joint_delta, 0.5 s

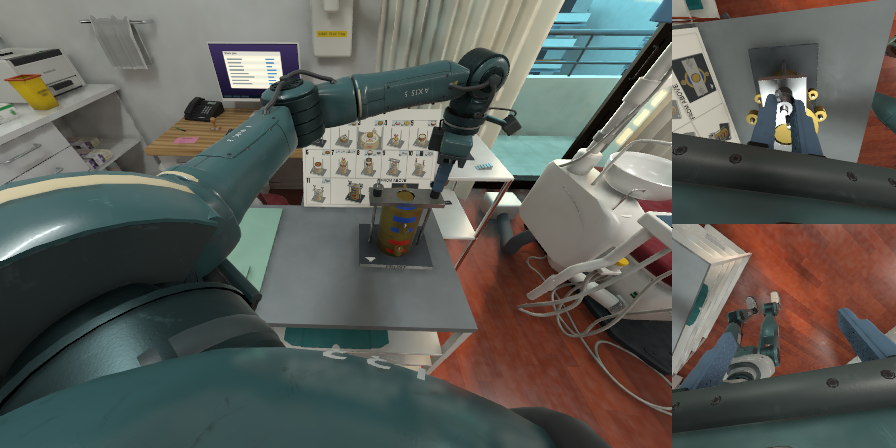R joints -15 135 43 92 -44 105 -149, 373 -303 476, 0 0 -100, 0 -100 0, 110. L joints 92 29 -83 70 -91 99 -27, 567 180 222, 0 0 -100, -93 -37 0, 16. Torso joints 482. Base. Head 42 45. Camera 89 55 532, 53 47 -71, 67 -74 0

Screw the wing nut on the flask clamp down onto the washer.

L498503504502504496401514 B500500500
